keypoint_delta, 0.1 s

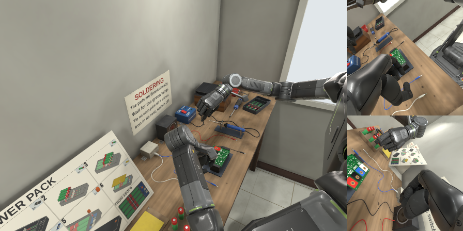R 97 532 738, -51 86 -7, -53 -37 -76, 0, tips 25 43 80, 17 46 124, 6 44 75, -10 40 66, -22 39 60. L 86 585 486, 7 99 -13, -67 -5 -74, 10, tips 18 -29 106, 18 -65 107, 6 -43 74, -10 -40 66, -22 -38 60. Base. Camera 1487, -4 56 83, 100 7 0

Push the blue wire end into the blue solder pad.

R500500500500500500500500500t500501499i498502500m500500500r500499500l500500500 L499535519517500497520498506t500500500i500500500m500500500r500500500l500500500
